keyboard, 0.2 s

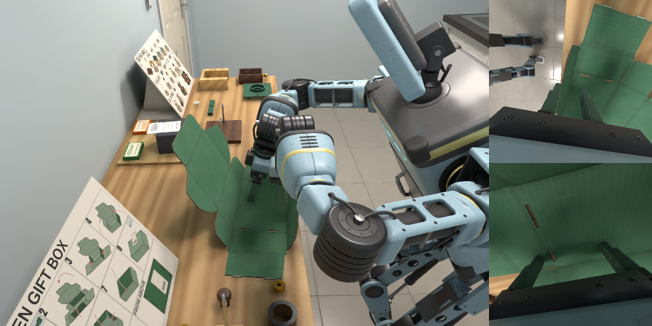R -2 712 941, -27 96 2, -10 0 -100, 109. L 94 622 750, -2 100 6, -99 -2 12, 36. Base. Camera 729, -2 56 83, 100 4 0

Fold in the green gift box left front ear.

L> d22 f3 s32 i2 l1 x6
